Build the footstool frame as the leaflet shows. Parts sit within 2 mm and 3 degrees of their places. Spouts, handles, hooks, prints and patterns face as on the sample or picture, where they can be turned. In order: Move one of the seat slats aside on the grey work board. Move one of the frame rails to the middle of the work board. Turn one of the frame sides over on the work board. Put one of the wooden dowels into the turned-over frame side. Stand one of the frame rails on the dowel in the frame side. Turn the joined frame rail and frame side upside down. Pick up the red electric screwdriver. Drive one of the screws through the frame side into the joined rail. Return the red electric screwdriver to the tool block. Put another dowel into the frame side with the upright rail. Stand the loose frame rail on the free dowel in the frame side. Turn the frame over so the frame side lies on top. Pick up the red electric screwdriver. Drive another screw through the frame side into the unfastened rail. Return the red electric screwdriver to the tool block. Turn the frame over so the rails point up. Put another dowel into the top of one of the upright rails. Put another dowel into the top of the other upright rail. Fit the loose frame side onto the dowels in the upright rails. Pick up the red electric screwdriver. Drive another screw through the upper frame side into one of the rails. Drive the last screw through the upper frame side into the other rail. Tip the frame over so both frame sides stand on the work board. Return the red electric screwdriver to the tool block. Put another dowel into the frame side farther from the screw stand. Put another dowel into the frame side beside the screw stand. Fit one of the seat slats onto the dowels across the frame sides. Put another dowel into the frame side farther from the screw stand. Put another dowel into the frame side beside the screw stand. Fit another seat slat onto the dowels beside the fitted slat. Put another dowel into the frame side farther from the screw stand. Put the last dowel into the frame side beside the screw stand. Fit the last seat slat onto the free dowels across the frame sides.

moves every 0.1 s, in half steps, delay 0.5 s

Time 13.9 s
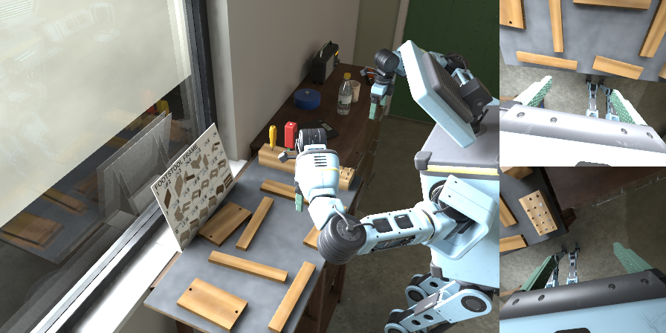C539 R617740631499600500554500584110e689706651 L536740505500600500554500584110e546705431

B502507491
B503514483
B505521476
B507526469
B509530464
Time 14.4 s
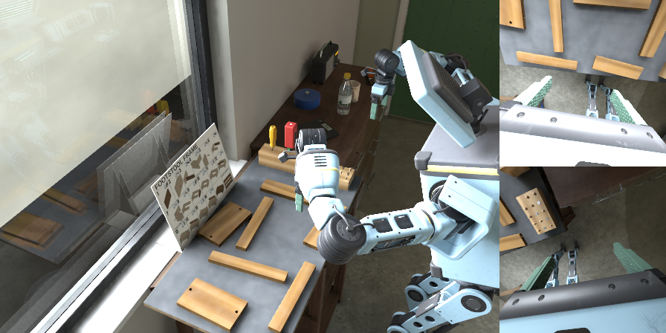C539 R617740631500600500554500584110e689706651 L536740505500600500554500584110e546705431

B510533460
B510534458
B510534458
B510533460
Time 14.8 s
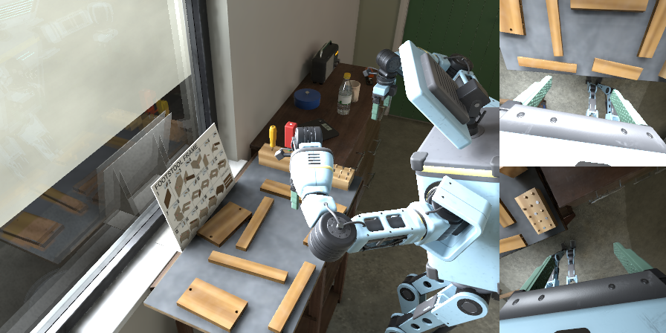C539 R619740630500600500558500581110e692706646 L532740507500600500558500582110e539705433

B509530463
B507527467
B506522473
B505516480
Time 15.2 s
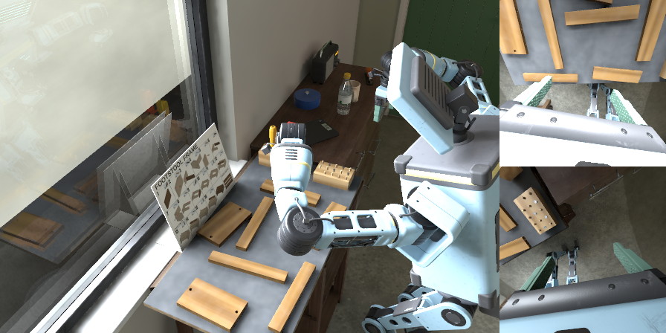C539 R622740625500600500567500574110e696706633 L521740513500600500567500574110e520705439

B503510487
hold
hold
L502502501500502500460 B500500500
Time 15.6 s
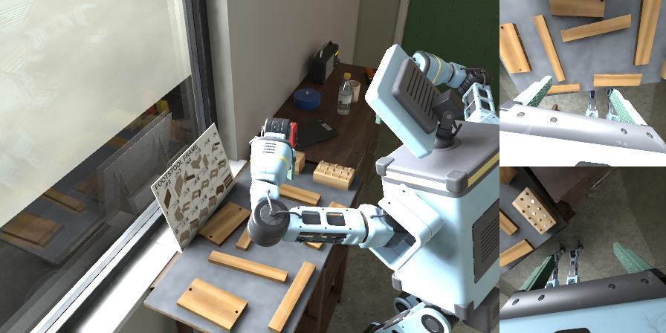C539 R624740620500600500575500566110e699706620 L512740521500600500575500566110e502705447

L497516507500510500460
L488530512500516500460
L487538514500520500460
L488540517500524500473
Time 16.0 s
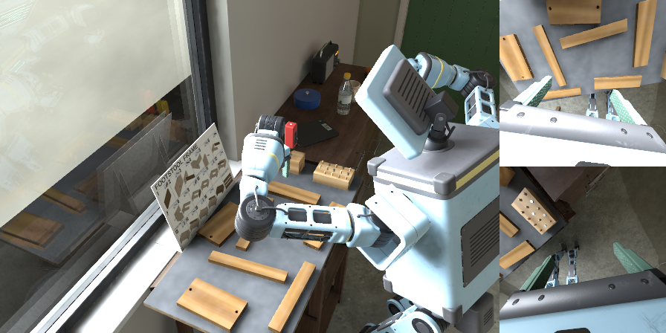C539 R625740618500600500578500563110e700706615 L508740524500600500578500563110e495705451

L487552520500532500500
L482564527500538500500
L478576530500542500500
L477580533500546500500e498524521
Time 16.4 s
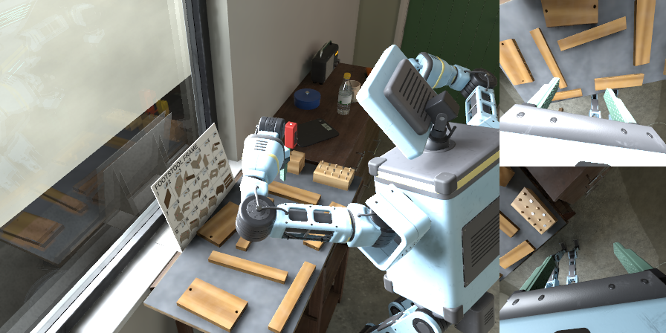C539 R625740618500600500578500563110e700706615 L508743525500600500581500558077e495706452

L477580533500546500500
L477578532502546501500
L478584530500546500500
L477584532500546500500
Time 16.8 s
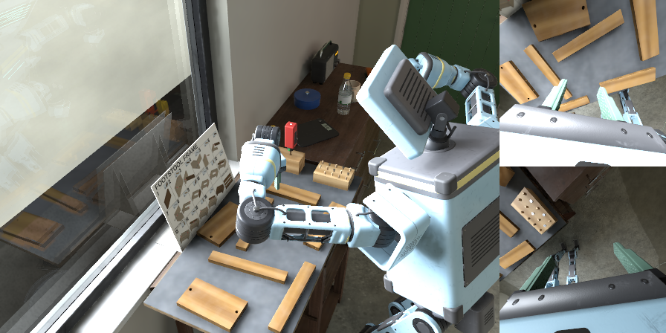C539 R625740618500600500578500563110e700705615 L505754530500600500593500538050e494711454

L478582530500544500500
L481578529502540501500
L483572523502534501500e505524528
L488562519502526501500
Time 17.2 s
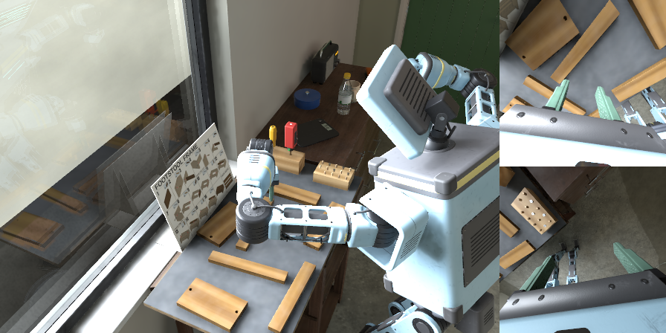C539 R625740618500600500578500563110e700705615 L500772537501600500600499505050e494717460

L493544512502516501500
L497528503
L500512500
hold
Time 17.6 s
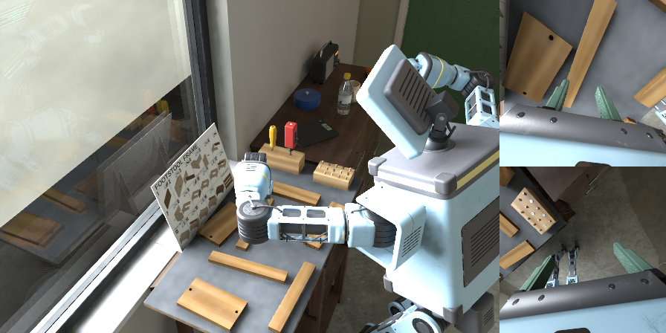C539 R625740618500600500578500563110e700705615 L495790543501600500596499472050e495725467

L500500500
hold
L500502500
L500514496
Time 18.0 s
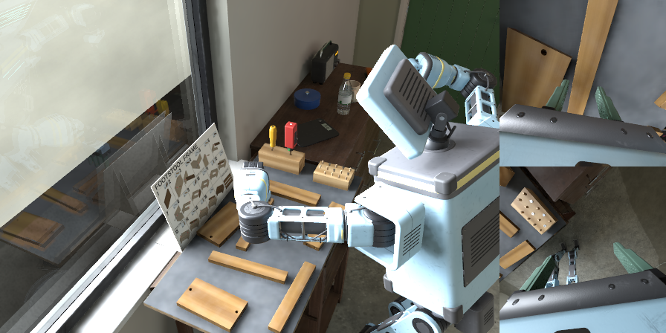C539 R625740618500600500578500563110e700705615 L493800546500600501592500460050e495729470

L499526493
L499534493498498499500
L499534497
L500530500500500500500
L500522500
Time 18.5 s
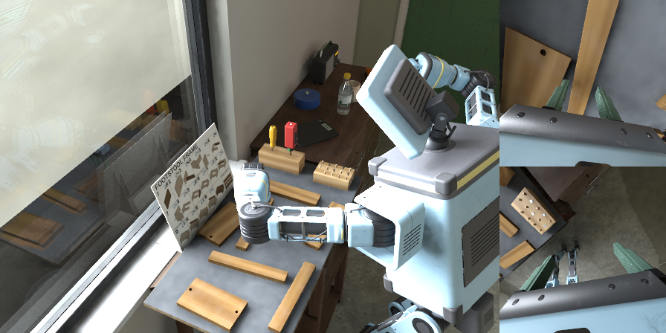C539 R625740618500600500578500563110e700705615 L493801546500600501592500460050e495729470

L500512500
hold
hold
L500500500500500500460
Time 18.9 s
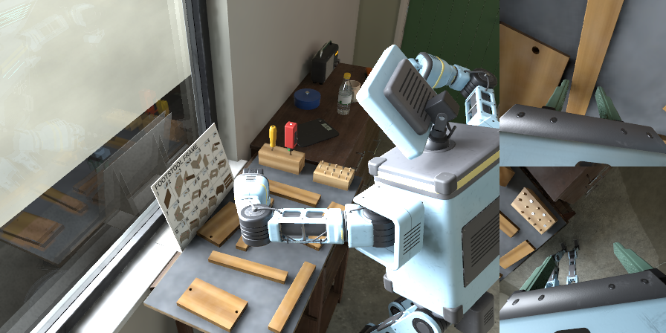C539 R625740618500600500578500563110e700705615 L493807545501600500592499461050e496732470

L500500500500500500460
L500500500500500500460
L500500500500500500490
L500500500500500500490
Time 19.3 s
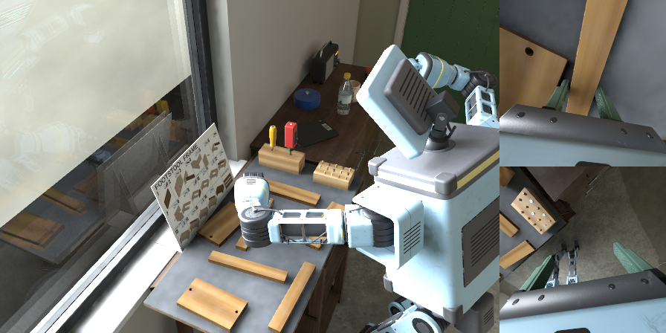C539 R625740618500600500578500563110e700705615 L493811545501600500592500460050e496733471

L500500500500500500490
hold
hold
hold
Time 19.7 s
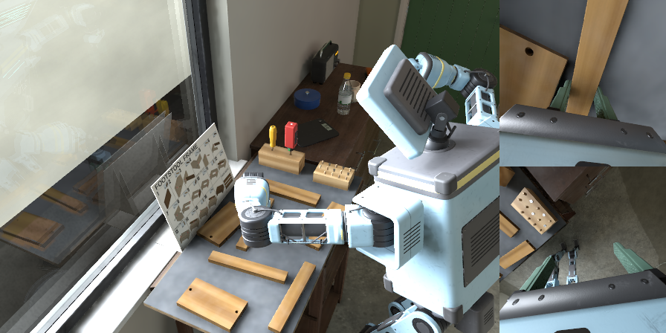C539 R625740618500600500578500563110e700705615 L493811545501600500592500460041e496733471

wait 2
L500488500
L498474499
L490458493
L480452480
L458458460e492472459
L436470442e492476444
L424480430e494484439
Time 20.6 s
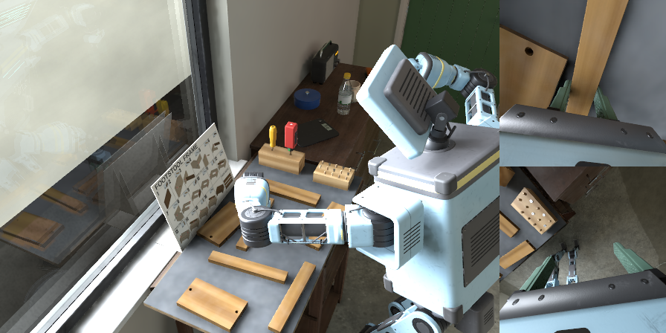C539 R625740618500600500578500563110e700705615 L493810544501600500592500460041e496733471

L418486423e498490440
L416488422e501492448
L417492425e503494453
L417498425e502498461
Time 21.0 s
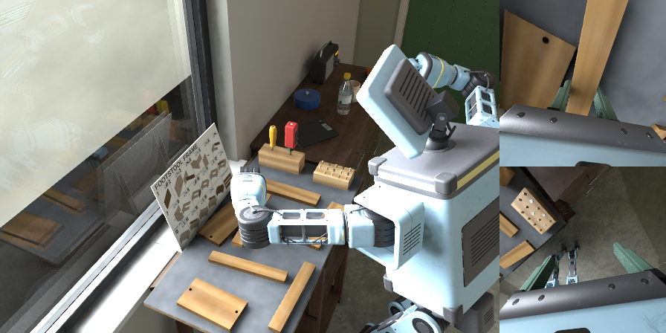C539 R625740618500600500578500563110e700705615 L488801540500600500592500460041e495729465

L416500422e504500467
L418498423e502500475
L417498425500500500500e503498484
L419508425e499506497
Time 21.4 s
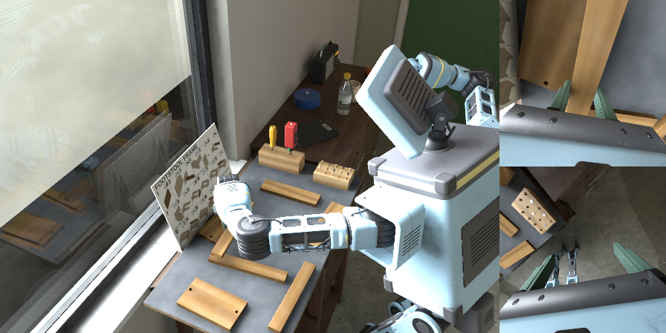C539 R625740618500600500578500563110e700705615 L471797524501600501592500460041e494726452

L418506427e500506504
L430514435e499510513
L441520446e499514522
L464526467500500500500e499516522
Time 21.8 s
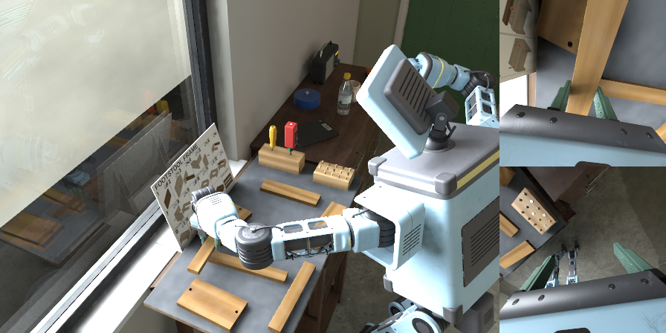C539 R625739618500600500578500563110e700705615 L452797507500600501592500460041e495725445

L483522488
L495514496
hold
hold
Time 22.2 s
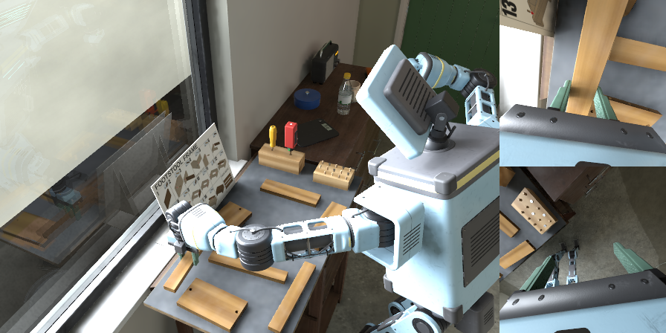C539 R625740618500600500578500563110e700705615 L435799492501600501592500460041e495727446

hold
L500510500
L499522502499498502500
L499526502
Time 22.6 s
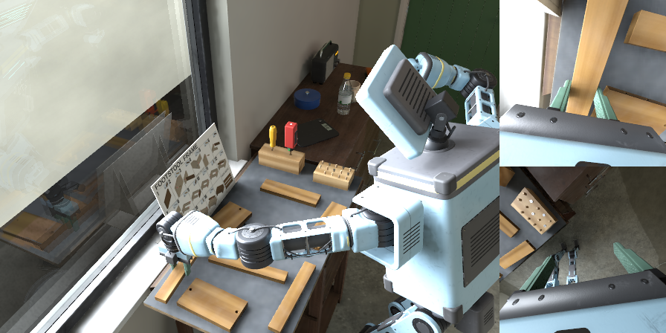C539 R625740618500600500578500563110e700706615 L430804487501600500592500460041e495730450

L500524500
L500520500
L499516502502500501510
L499508502502500501507
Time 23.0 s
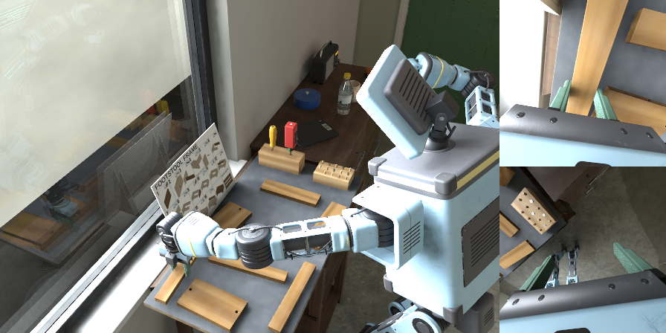C539 R625740618500600500578500563110e700705615 L430805487501600500592500460041e495730450

hold
hold
L501502498
L501492498
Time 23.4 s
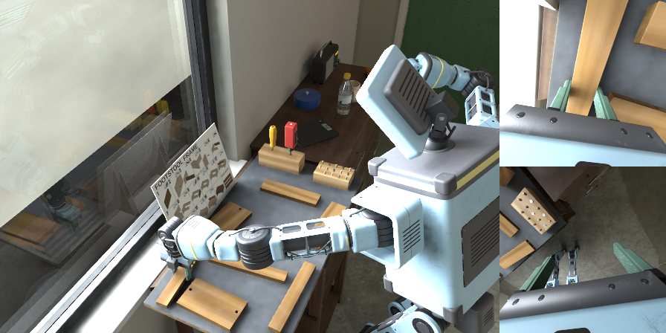C539 R625740618500600500578500563110e700706615 L430810487500600500592500461042e495733451

L503480499
L511466505500502500500
L524458510
L550462522
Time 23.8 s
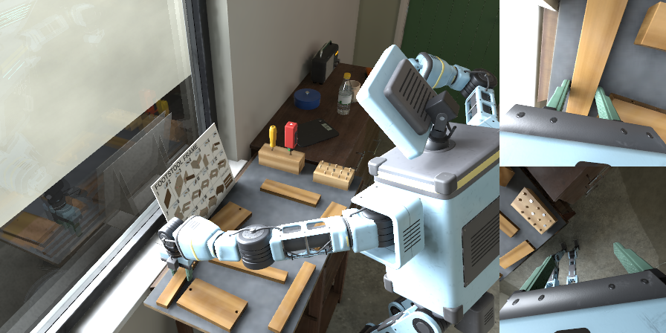C539 R625740618500600500578500563110e700705615 L430811487500600501592501461048e495733452

L574472530500502500538
L591480537500504500500e507478453
L598484541500504500500
L601488544500504500500
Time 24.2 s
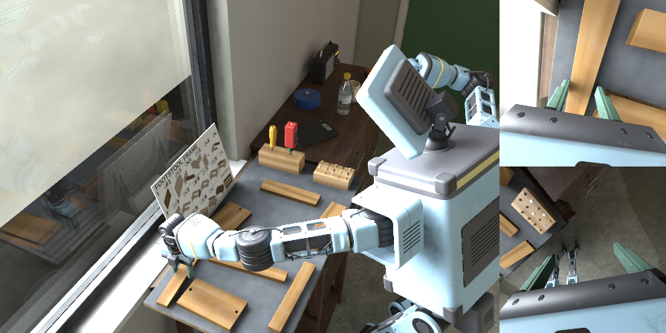C539 R625740618500600500578500563110e700706615 L432805488500600501592501460048e495731449

L600492541498504499500
L600492541499504497500
L601494544501504498500
L599496543500504500500e497494507
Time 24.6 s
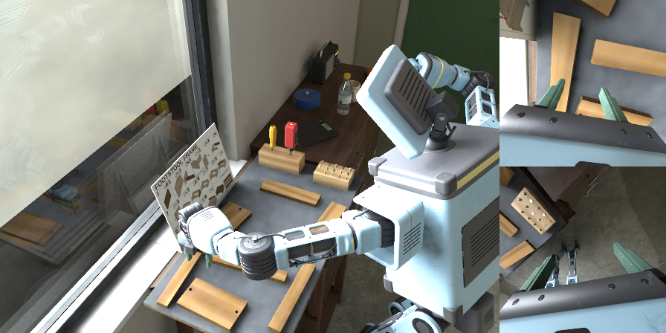C539 R625740618500600500578500563110e700705615 L448799495499600501591501459072e496726438

L599496543500504500500
L599496543501504498500
L598496541501504498500
L600498541
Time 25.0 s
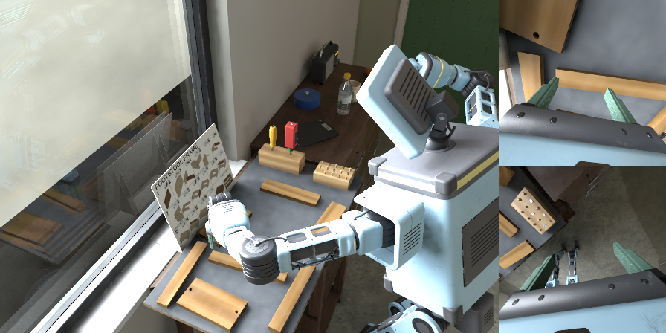C539 R625740618500600500578500563110e700705615 L470797504499600500590501456086e497725434

L599498543500504500500
L601498544e491504560
L599498543500504500500e493504567
L599500543500504500500e497508573
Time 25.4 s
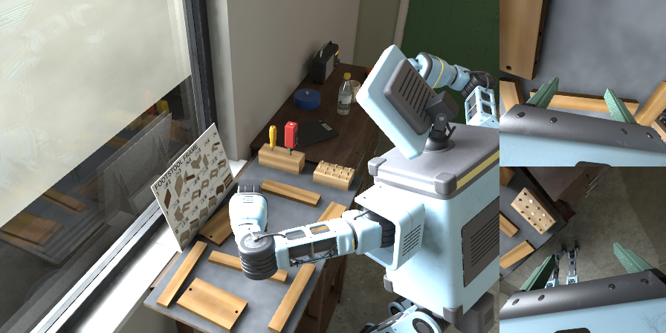C539 R625740618500600500578500563110e700706615 L492796513499600501588501453086e496725437

L599500543501504498500e501512579
L599500543501504498500e506512587
L600504541500504500500e510516592
L599504543500504500500e519516596
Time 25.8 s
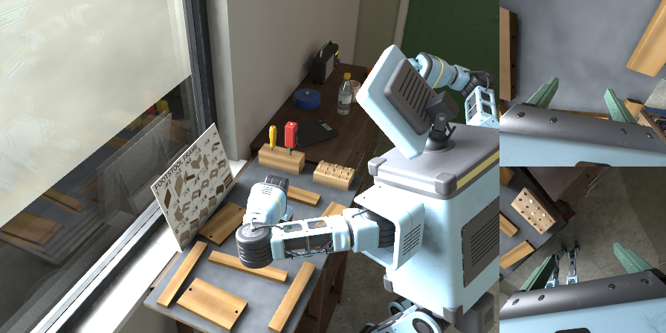C539 R625740618500600500578500563110e700706615 L514796522499600501587501451086e495726447

L597508542500504500500e526518596
L584516537500504500500e527520584
L570520529
L540518518503502499500
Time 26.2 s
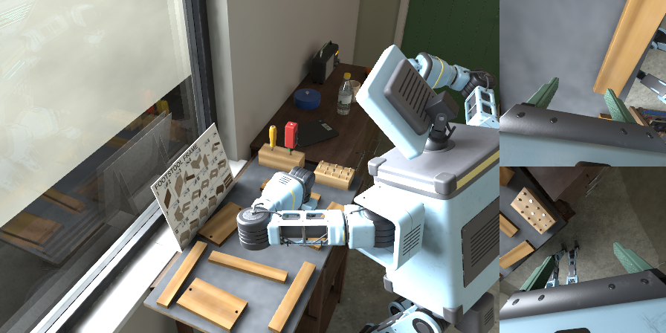C539 R625740618500600500578500563110e700706615 L535796531500600500586501449086e495729464

L518520508
L506514502
L502504501500500500500
L500500500
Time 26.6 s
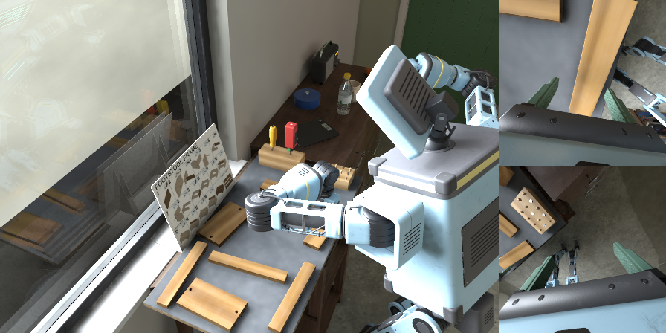C539 R625740618500600500578500563110e700706615 L555798540499600500584501446086e500733485

hold
L498502499
L501510498499500497500
L503518497498502495500
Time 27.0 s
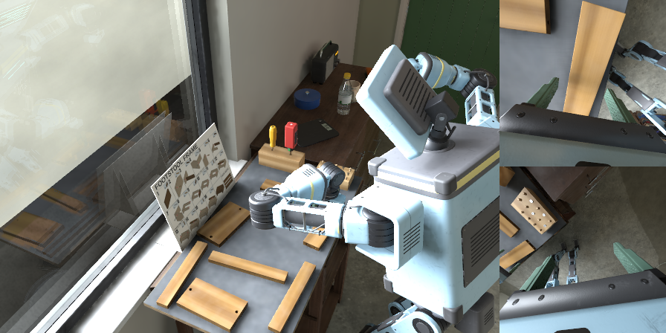C539 R625740618500600500578500563110e700706615 L559802542500600501584501446086e502736490

L503528499
L500534500
L500530500
L501522498
L500512500
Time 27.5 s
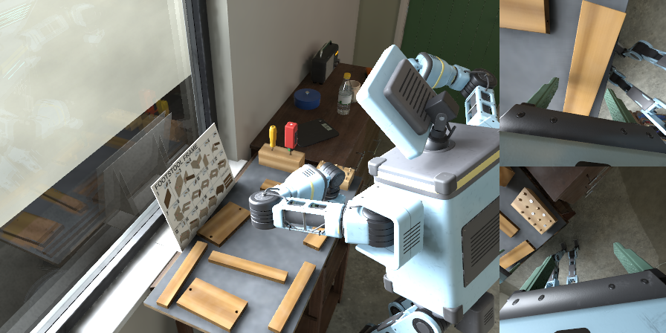C539 R625740618500600500578500563110e700706615 L559802541500600501584500446086e502736490

L500504500
hold
L500500500500500500460
L500500500500500500460
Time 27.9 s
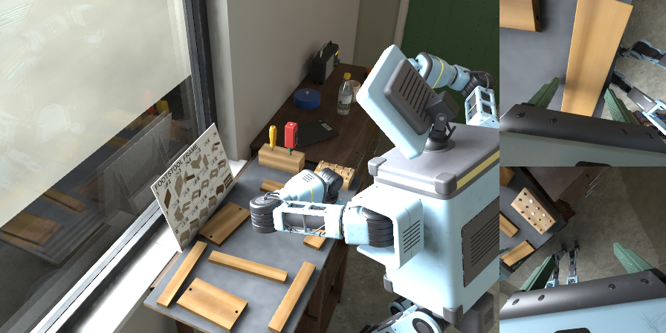C539 R625740618500600500578500563110e700706615 L560809541502600500583498445086e503740490

L500500500500500500460
L500500500500500500460
L500500500500500500490
L500500500500500500490
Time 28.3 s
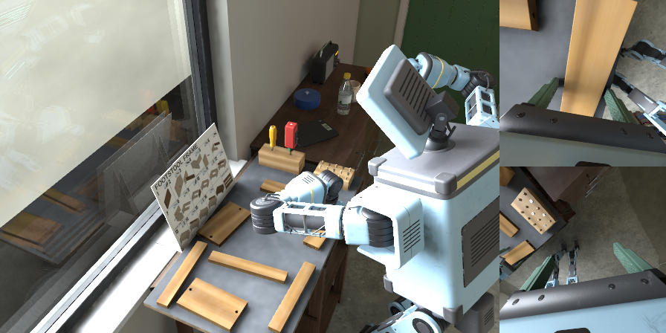C539 R625740618500600500578500563110e700706615 L560810541502600500584499445086e503741489

L500500500500500500490
hold
hold
hold
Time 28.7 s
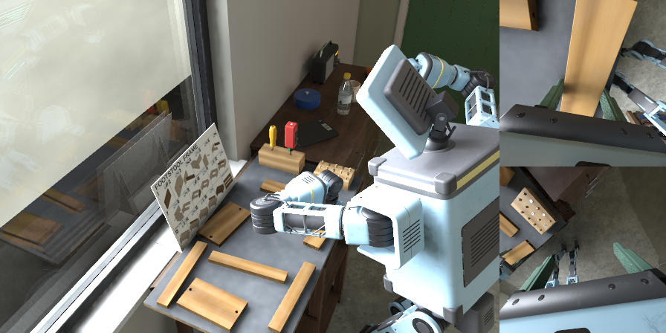C539 R625740618500600500578500563110e700706615 L560810541502600500584499445064e503741489

hold
L500488500
L499476502
L489458504
L474448504
L443452510e481460474
L415468515e479464463
L397480521500498500500e480474456
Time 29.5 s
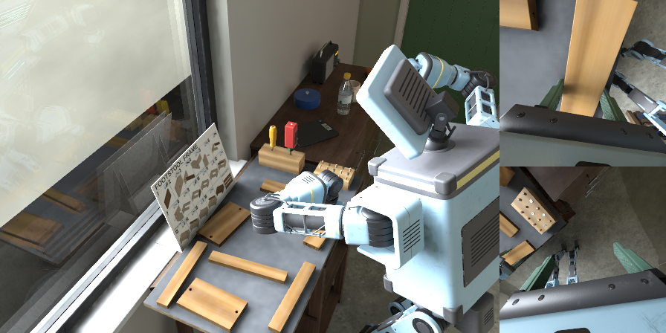C539 R625740618500600500578500563110e700706615 L560809541502600500583499445064e503741489

L393486521e484482461
L390492522e488486467
L388496521e493490475
L390502522e496494483
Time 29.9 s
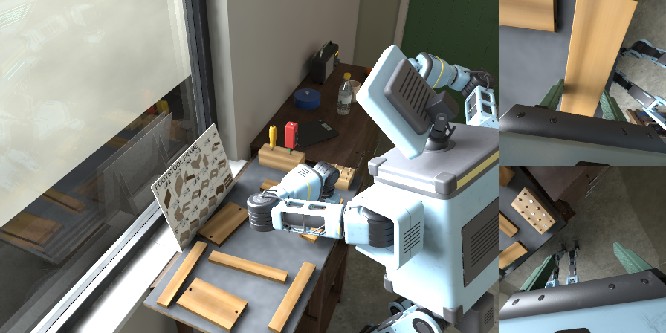C539 R625740618500600500578500563110e700706615 L553800542502600500583499445064e501734487

L393508521e499500493
L405516518e500504500
L425524513
L455526509
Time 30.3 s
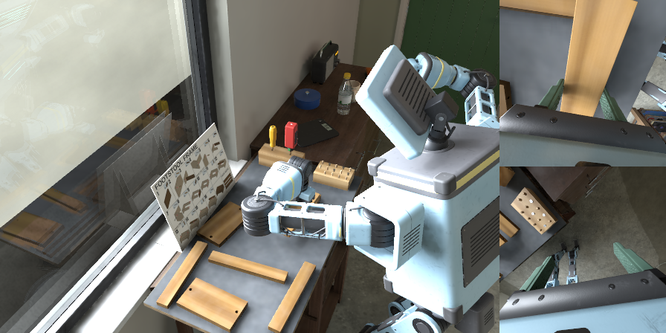C539 R625740618500600500578500563110e700706615 L530797547502600500584499445064e497730478

L482524505
L497514503
L502504501
hold
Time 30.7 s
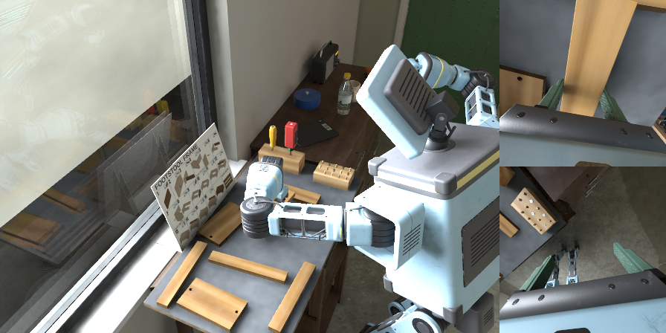C539 R625740618500600500578500563110e700706615 L507799551502600500584499446064e497730476

hold
L501510498
L501520498502502501500
L500524500
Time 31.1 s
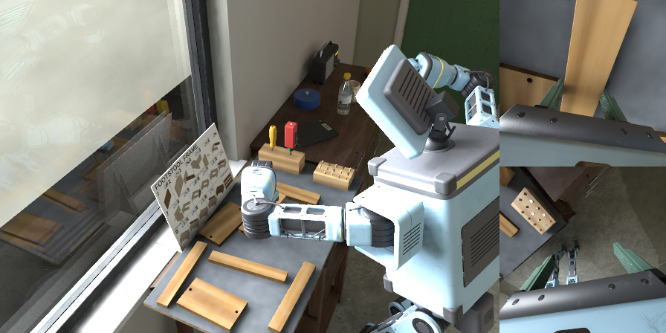C539 R625740618500600500578500563110e700706615 L501804553501600501584499446064e497732477

L500522500
L502520501
L502516501500500500510
L500508500500500500506
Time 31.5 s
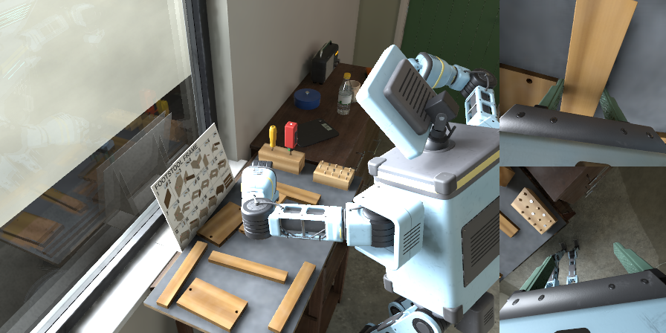C539 R625740618500600500578500563110e700705615 L501805552501600501584500446064e497732477

hold
hold
R497500501499498502500
R491504496494490508500 L498496499
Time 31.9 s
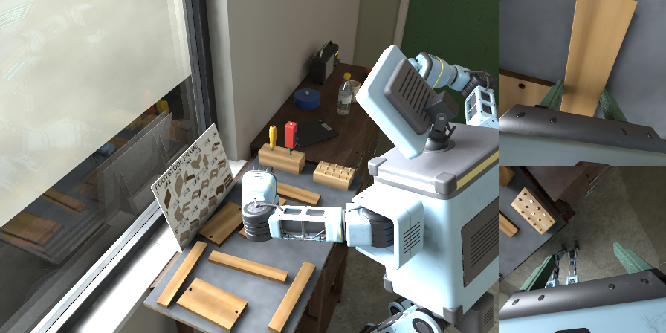C539 R625740618500600500578500563110e700706615 L501810552501600501583500445064e498735477

R485508494489482515500 L498484499
R482510492488480519500 L494462499
R482510492488478519500 L486448498
R482510492489478519500 L459448493500502500500e492470488
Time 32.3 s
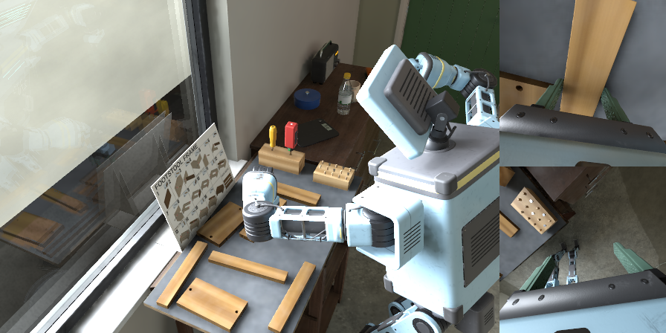C539 R625740618500600500578500563110e700706615 L502810552501600501583500445070e498735478

R480510491489476521500 L431454488500502500540e493470486
R474512489487470529500 L414466487500504500500
R467516486485462539500 L406474485
R465518485484460546500 L404486484498504499500
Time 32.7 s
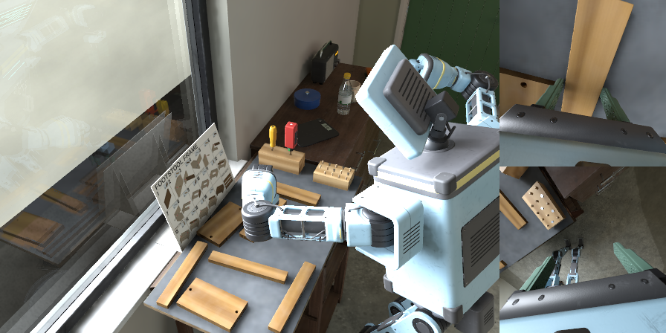C539 R623741617491599493570511570110e702708615 L501807552501600501583500445070e497734477

R463516484487460549500 L408494486498504499500
R463514484491464551500 L424510489500504500500
R463514484492466553500 L443522490
R465512485496466555500 L467524495
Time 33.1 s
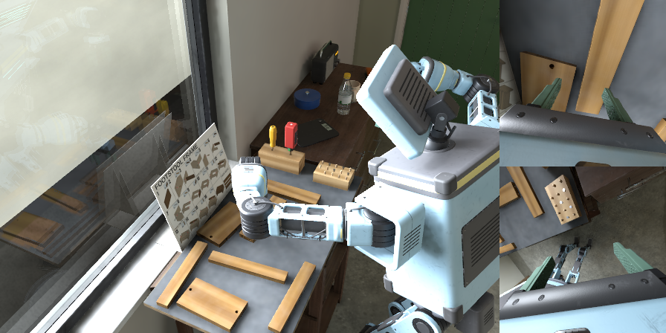C539 R618743615477595481552528581110e705712614 L488797550501600502582501443084e496728474

R467512486498468556500 L489522500
R467512486499472558500e506528496 L499514502
R465512485500476559500e502532496
R466510487502480560500
